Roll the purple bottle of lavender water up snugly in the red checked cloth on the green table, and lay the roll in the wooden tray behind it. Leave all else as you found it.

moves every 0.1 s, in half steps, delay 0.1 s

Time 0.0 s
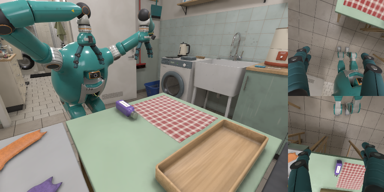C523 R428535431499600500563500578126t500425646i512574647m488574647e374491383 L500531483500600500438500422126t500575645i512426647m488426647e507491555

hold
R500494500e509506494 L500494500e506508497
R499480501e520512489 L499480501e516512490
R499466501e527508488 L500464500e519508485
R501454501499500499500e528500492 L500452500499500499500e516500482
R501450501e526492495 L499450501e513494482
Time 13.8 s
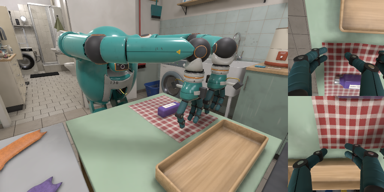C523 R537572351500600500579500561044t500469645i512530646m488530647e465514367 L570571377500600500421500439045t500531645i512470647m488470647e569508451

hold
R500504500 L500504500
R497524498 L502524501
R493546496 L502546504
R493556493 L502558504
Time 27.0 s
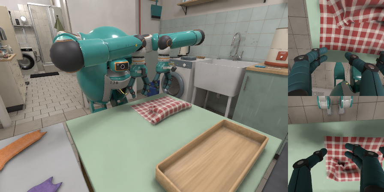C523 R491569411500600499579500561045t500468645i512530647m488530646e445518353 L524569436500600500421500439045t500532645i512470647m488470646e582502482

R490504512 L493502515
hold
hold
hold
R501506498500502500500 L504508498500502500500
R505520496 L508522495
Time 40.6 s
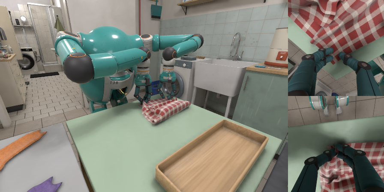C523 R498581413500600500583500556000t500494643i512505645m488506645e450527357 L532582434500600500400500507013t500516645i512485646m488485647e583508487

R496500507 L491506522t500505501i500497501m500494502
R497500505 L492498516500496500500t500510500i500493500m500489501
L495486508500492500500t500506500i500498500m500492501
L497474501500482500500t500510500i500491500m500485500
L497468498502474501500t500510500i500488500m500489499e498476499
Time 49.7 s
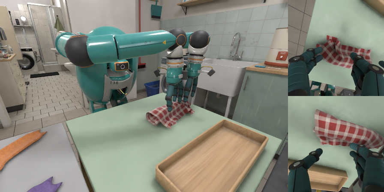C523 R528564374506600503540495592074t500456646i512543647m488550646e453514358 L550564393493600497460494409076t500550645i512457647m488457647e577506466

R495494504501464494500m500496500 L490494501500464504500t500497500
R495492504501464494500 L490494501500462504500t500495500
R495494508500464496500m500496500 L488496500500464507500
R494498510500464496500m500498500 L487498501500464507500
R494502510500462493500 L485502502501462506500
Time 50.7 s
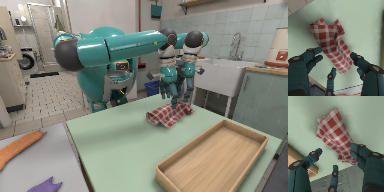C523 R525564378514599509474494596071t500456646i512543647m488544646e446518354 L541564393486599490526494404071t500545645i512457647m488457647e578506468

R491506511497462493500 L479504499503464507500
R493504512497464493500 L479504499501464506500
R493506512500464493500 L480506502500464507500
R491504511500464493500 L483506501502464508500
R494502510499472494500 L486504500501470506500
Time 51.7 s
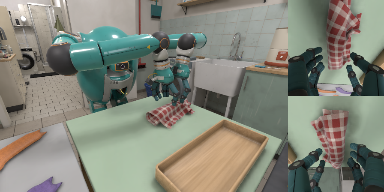C523 R522565383517597514434500575071t500456646i512543647m488544646e442520352 L534566393483597485565500424071t500545645i512457647m488457647e578506468

R500502500 L500502500
R499512502 L499512502
R499522502 L499522502500498500500
R499530502500498500500 L499530502
R499534502t500504500i500496500m500496500 L499534502500498500500t500496500i500504500m500504500
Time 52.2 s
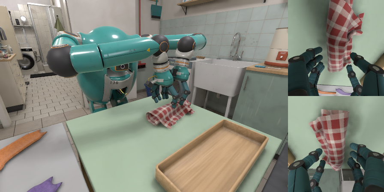C523 R522570383517597514434500575071t500456646i512543647m488544646e442522352 L534570393483597485566500425071t500545645i512457647m488457647e578509468

R499534502t500505500i500495500m500495500 L499534502t500495500i500505500m500505500
R500526500m500495500 L500528500t500495500
R500520500t500505500i500495500m500495500 L500520500t500495500i500505500m500505500
R500512500t500505500i500495500m500495500 L500512500t500495500i500505500m500505500
R500506500t500505500i500495500m500495500 L500506500t500495500i500505500m500505500
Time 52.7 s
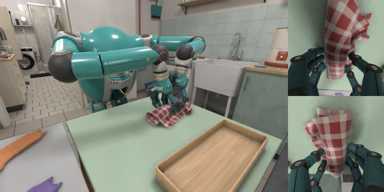C523 R522576383517597515434500575056t500463646i512536647m488537646e442526353 L534577394483597485566500425057t500538645i512464647m488464647e578512468

R500504500t500505500i500495500m500495500 L500504500t500495500i500505500m500505500
R500504500t500505500i500495500m500495500 L500504500t500495500i500505500m500505500
R500504500t500505500i500494500m500495500 L500504500t500495500i500506500m500506500
R500504500t500505500i500494500m500495500 L500504500t500495500i500506500m500506500
R500506500t500506499i500494499m500495500 L499504502t500495500i500506500m500506500
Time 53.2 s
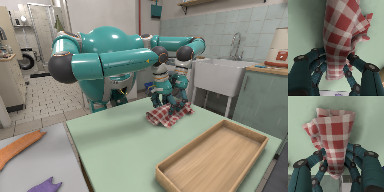C523 R522577383517597515434501575046t500468646i512531647m488531646e441526353 L534577394483597485566500425046t500533646i512470647m488470647e578513468

Rt500503499i500494499m500495500 L499506502i500506500m500506500
R500506500t500501499m500495500 L500506500t500499500i500506500m500506500
Rt500501500i500499500m500495500 Li500507499m500507499
Rt500501500m500495500 Li500507499m500502499
Rt500501500m500495500 Lt500499499i500507499
Rt500501500m500494500 Lt500487497i500511497m500511497
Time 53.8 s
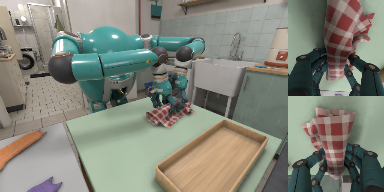C523 R522578383517597515434500575046t500466646i512530647m488528647e441526353 L534578394483597485566500425046t500535646i512473647m488472647e578513468

Lt500474492i500520493m500521494
Rt500505499i500496499m500496499 Lt500464486i500527489m500528490
Rt500519495i500486496m500486496 Li500527490
Rt500531489i500477493m500477492 Lt500465487
Rt500535486i500474491m500473490
hold
R500500500t500534487 L500500500
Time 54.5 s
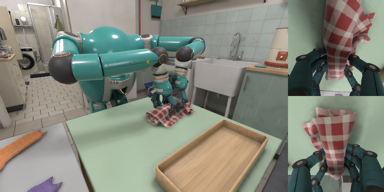C523 R522578383517597514434501575043t500467645i512528646m488527647e441526353 L534578394483597485566500425043t500533645i512473647m488473647e578513468

R498492499 L500492500
R498480499 L501480498
R499462494 L501462494
R500448486 L502446485e497468493
R499438471 L502436471
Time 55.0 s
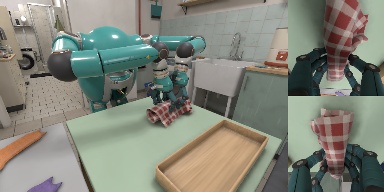C523 R522571382517597514434501575043t500467645i512528646m488527647e441523352 L534571392483597485566500425043t500533645i512473647m488473647e578509467

R500436455 L503434454
R499442438501502503500e493460493 L502440437500502500500
R499454426499506502500e490464494 L502452426500506500500
R498468421500508500500 L502466418500506500500
R498478423500506500500 L501476423498506499500
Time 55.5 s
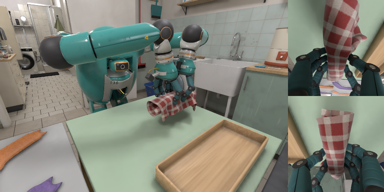C523 R522557365518597514437500577043t500468645i512528646m488527647e439514351 L534557375482597486564500423043t500533645i512473647m488473647e571504453

R498486442500504500500 L501486442498506499500
R501490465500504500500 L502490463
R501494484
R500498496 L502496497
hold
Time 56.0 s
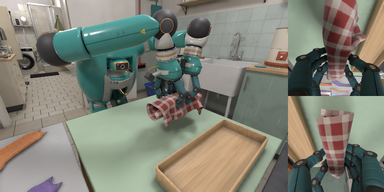C523 R521554356518597514438500579043t500468645i512528646m488527647e439513350 L534555366482597486561500421043t500533645i512473647m488473647e565503446

hold
hold
B504499500
B515495500
B530490501
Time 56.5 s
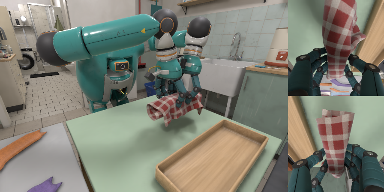C523 R522554355518597514438500579043t500468645i512528646m488527647e440513348 L535554365482597485561499421043t500533645i512473647m488473647e566503443

B543486501
B548484501
L501502498 B547484500
B538487500
B525492501
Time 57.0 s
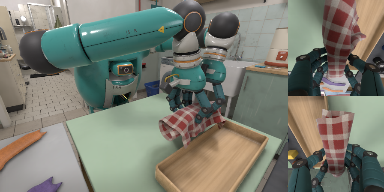C523 R531555330518597514438499579043t500468645i512528646m488527647e448513324 L543555340482597486562500421043t500533645i512473647m488473647e574504420

hold
L499494509500500500500
hold
hold
hold
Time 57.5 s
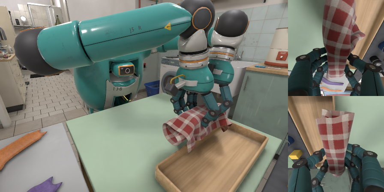C523 R532554329518597514438500579043t500468645i512528646m488527647e449513322 L544555339482597486562500421043t500533645i512472647m488473647e575503418

hold
hold
L499498502
R500500500
hold
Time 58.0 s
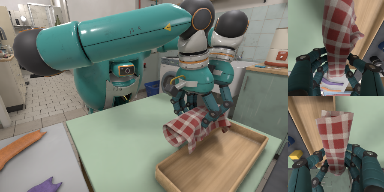C523 R532555328518597514438500579043t500468645i512528646m488527647e449513322 L544555339482597486562500421043t500533645i512472647m488474647e575504418

hold
hold
hold
hold
hold
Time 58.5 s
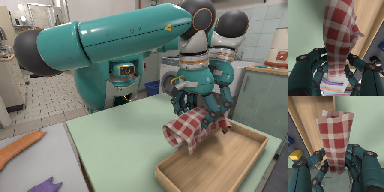C523 R532555328518597514438500579043t500468645i512528646m488527647e449513322 L544555339482597486562500421043t500533645i512472647m488474647e575504418

hold
hold
hold
hold
hold
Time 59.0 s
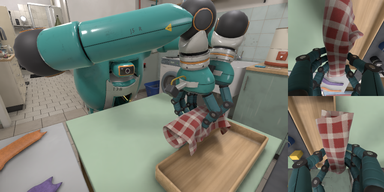C523 R532555328518597514439500579043t500468645i512527646m488527646e449513322 L544555339482597486562500421042t500532645i512472647m488474647e575504418

hold
hold
hold
hold
hold
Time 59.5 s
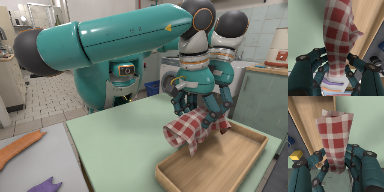C523 R532555328518597514439500579042t500467645i512527646m488526646e449513322 L544555339482597486562500421042t500532645i512472647m488474646e575504418

hold
hold
hold
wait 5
R504506493 L506506490
R511516486 L513514480
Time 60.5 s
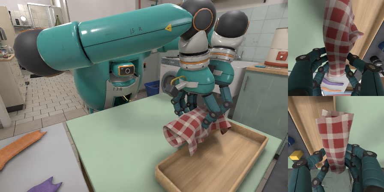C523 R532555328518597514439500579042t500467645i512527646m488526646e450513322 L544555338482597486562500421042t500532645i512472647m488474646e575504418

R516532479 L518530476
R517544477 L519544474
R517548477 L518548471
R518546476 L518546471
R518542476498498499500 L520540472
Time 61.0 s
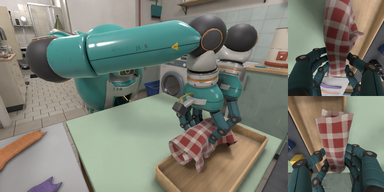C523 R537566321518597514439499579042t500467645i512527646m488526646e454518324 L549566331482597486561500421042t500532645i512472647m488474646e571510413

R518538476 L520536472i500529489
R516532479 L516532475
R513530482 L513528480
R510522488 L510522485
R507516493 L506514490
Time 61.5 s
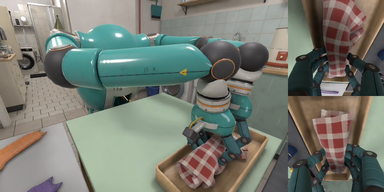C523 R540574315518597514438500579042t500467645i512527646m488526646e459521327 L553574326482597486561500421042t500532645i512472647m488474646e566514408

L504510493
hold
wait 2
Rt500532488i500477492m500477492 Lt500469489i500527491m500525492
R503502499t500519495i500489497m500489497 L504506498t500482495i500514495m500512496
Rt500499500i500506500m500507500 L505504496t500501500i500496499m500493500
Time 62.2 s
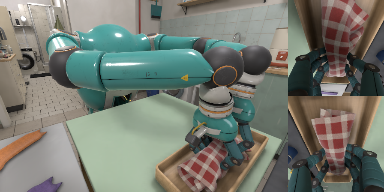C523 R541575315518597514438500579042t500467645i512527646m488526646e460521328 L553575325482597486562500421042t500532645i512472647m488474647e565515408

R503500499t500490501i500515501m500516501 Lt500511501i500487500m500484500
R501498498t500488500i500516500m500517500 L502500497t500514501i500486500m500484500
R501492498499500502500t500489500i500512500 L501494498i500487500m500487500
R501480498t500496500i500504500m500504500 L500480500t500504500i500495500m500495500
R500466500 L499466502i500499500m500499500
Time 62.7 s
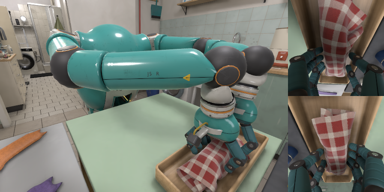C523 R541574315517598514438500579070t500456645i512543646m488543646e461520328 L554574324482597486562500421070t500544646i512457647m488457647e565514407

R495446504 L496446507501500498500i500501500m500501500
R490432515 L490432515i500501500
R476428534e471464482 L475428536
R464434553e456468477 L466434554
R462446552 L467444552
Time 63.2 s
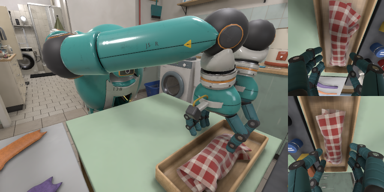C523 R537556321517598513438500579069t500456646i512542647m488542647e454512324 L549556332483598486562499421070t500544645i512457647m488457647e571505413

R473462539 L473462539
R484482521 L484482521
R496494507
hold
L500500500
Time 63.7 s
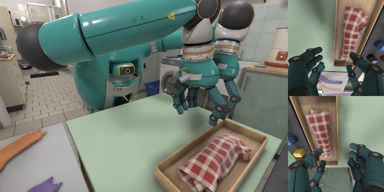C523 R533550327517598513438500579069t500456646i512542647m488542647e451510323 L546551337483598486562500421070t500544645i512457647m488457647e574502417

hold
hold
hold
hold
hold
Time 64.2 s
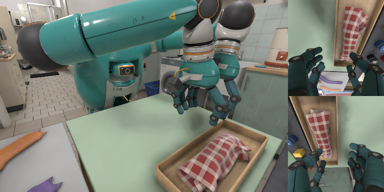C523 R533550327517598514438500579069t500456646i512542647m488542647e451510323 L546551337483598486562500421070t500544645i512457647m488457647e574502417

hold
hold
hold
hold
hold
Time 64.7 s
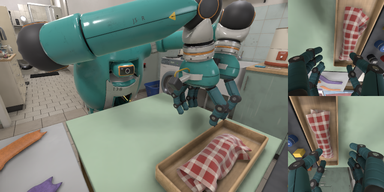C523 R533550327517598514438500579069t500456646i512542647m488542647e451510323 L546551337483598486562500421070t500544645i512457647m488457647e574502417

done
